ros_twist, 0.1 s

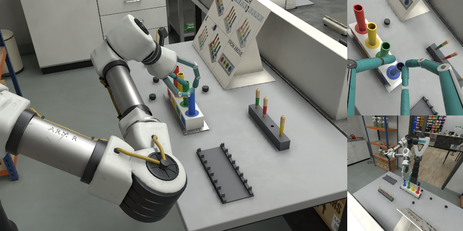R 620 -116 139, 66 10 -74, 12 -99 -3, 15, tips 0 -28 199, 6 3 200, -6 3 199. Base. Camera 41 -855 679, 47 68 -56, 80 -60 -6

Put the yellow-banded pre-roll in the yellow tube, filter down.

twist: {linear: {x: 0.006, y: -0.022, z: 0.038}, angular: {x: 0.01, y: 0.01, z: -0.04}}
gripper: {position: 0.015}
thumb: {thumb_x: 0.000, thumb_y: 0.000, thumb_z: 0.000}
index: {index_x: 0.000, index_y: 0.000, index_z: 0.000}
middle: {middle_x: 0.000, middle_y: 0.000, middle_z: 0.000}
cmd_vel: {linear: {x: 0.000, y: 0.000}, angular: {z: 0.00}}
